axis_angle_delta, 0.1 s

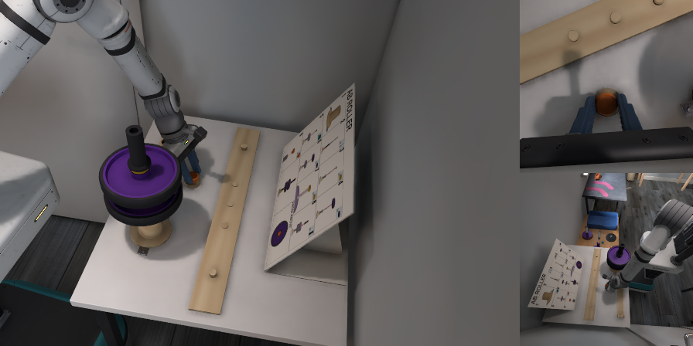R 402 403 34, 32 -6 -94, -19 -98 0, 31. Camera 729 -376 952, -13 67 -73, 96 26 7

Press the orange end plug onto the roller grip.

position: 0.0 0.0 0.0; gripper: 0.0
